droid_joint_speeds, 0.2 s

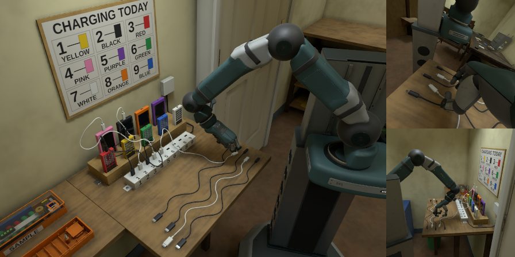R joints 96 42 97 81 -151, -11 -379 52, -28 14 -95, 48 88 -1, 12, tips 17 28 107, 18 66 108, 7 43 74. Torso joints 594. Base. Camera 835 -325 749, -79 -18 -59, -22 97 0

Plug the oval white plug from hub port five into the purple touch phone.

[0.22, 0.15, 0.16, -0.32, -0.17, 0.87, 0.000, 0.000, 0.000, 0.000, 0.000, 0.000, 0.000, 0.000, 0.000, 0.000, -0.002, 0.000, 0.00]
